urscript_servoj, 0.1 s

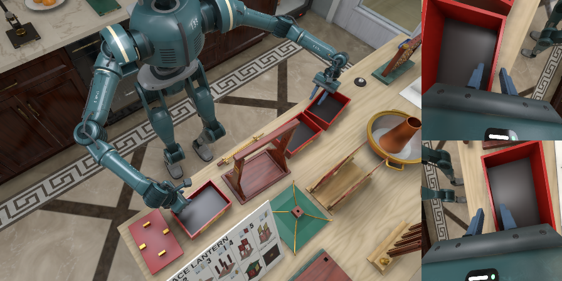R joints 67 45 -74 67 -78 79 -82, 539 -259 79, -7 44 -90, 99 14 -1, 36. L joints 31 61 -25 58 -91 86 -95, 449 517 40, 11 -40 -91, -97 -25 0, 36. Torso joints 395. Base. Camera 887 -358 1064, -44 27 -86, 54 84 -1
servoj([1.1748, 0.7869, -1.2935, 1.1656, -1.3660, 1.3761, -1.4228]) # right
rq_move(172) # right
servoj([0.5481, 1.0688, -0.4441, 1.0111, -1.5857, 1.5027, -1.6532]) # left
rq_move(173) # left
set_torso([0.395])
set_base([0.000, 0.000, 0.0000])

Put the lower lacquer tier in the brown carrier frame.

servoj([0.5459, 1.0642, -0.4463, 1.0095, -1.5880, 1.4970, -1.6538]) # left
set_base([0.000, 0.000, 0.0001])
